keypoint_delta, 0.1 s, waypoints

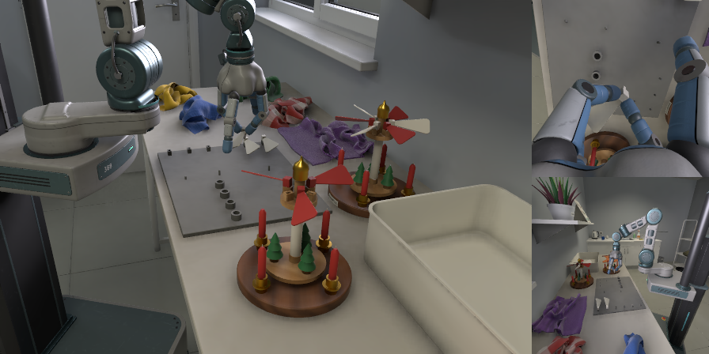R -43 385 1011, 4 99 11, 95 0 -30, 7, tips 0 -12 157, 98 0 156, 0 14 157, -102 0 154. Base. Camera 563, 1 45 89, 100 -3 0

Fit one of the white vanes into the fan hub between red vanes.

R506479441512499505497499504t500507497i500500500m500489494r504500502 B500500500
